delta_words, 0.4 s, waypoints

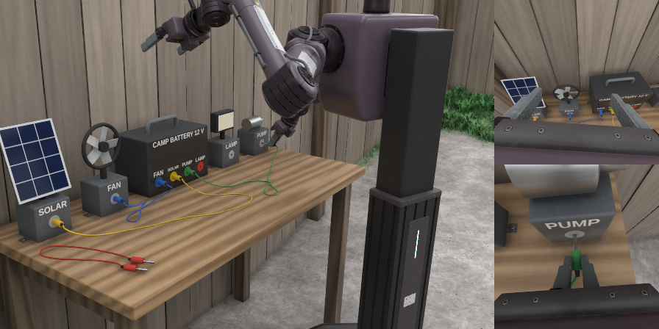R 114 581 2078, -46 83 32, 58 0 82, 15. L -216 139 1408, -68 50 54, 67 14 73, 110. Base. Camera 635, 1 31 95, 100 -2 0

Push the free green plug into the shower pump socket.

R left 20 up 1 away 13 tipaway 0 close 15 L near 1 B500500500
